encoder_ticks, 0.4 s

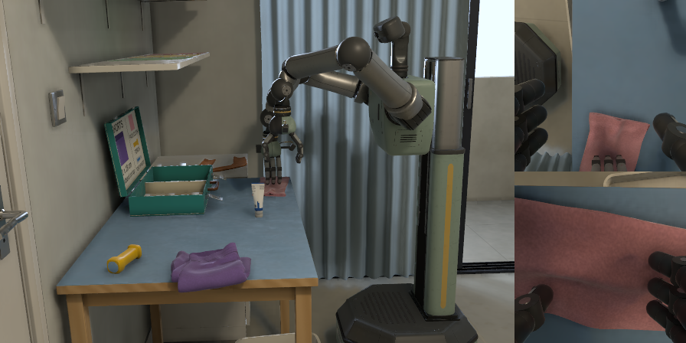R joints 110 8 -113 89 -70 20 74, 536 -12 822, -1 0 -100, -10 99 0, 78, tips 0 -49 145, 23 47 147, 0 47 146, -23 47 147. L joints 135 36 -123 110 -74 30 -23, 501 212 948, 1 0 -100, 100 0 1, 89, tips 0 54 145, 23 -53 147, 0 -52 147, -23 -53 147. Torso joints 588. Base. Camera 581 2034 1352, 1 -97 -24, -100 0 -3
3296,2143,763,3060,1246,2275,2894,78,0,-49,145,23,47,147,0,47,146,-23,47,147,3579,2462,647,3298,1206,2395,1792,89,0,54,145,23,-53,147,0,-52,147,-23,-53,147,588,0,0,2048

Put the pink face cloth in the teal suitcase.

3286,2127,758,3049,1255,2269,3020,81,0,-50,145,23,48,147,0,48,146,-23,48,147,3591,2464,636,3303,1210,2401,1790,89,0,54,145,23,-52,146,0,-53,147,-23,-52,147,588,0,0,2048
